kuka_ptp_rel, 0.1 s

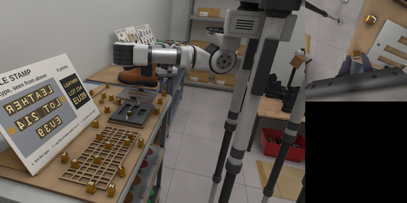R joints -23 90 96 134 94 86 123, 487 -239 59, 0 0 -100, 81 59 0, 30. Torso joints 684. Base. Camera 268 891 502, 22 -88 -42, -96 -27 6

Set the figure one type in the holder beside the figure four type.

PTP_REL {A1 0.12, A2 -0.34, A3 0.85, A4 -0.19, A5 0.82, A6 -0.38, A7 -0.01}
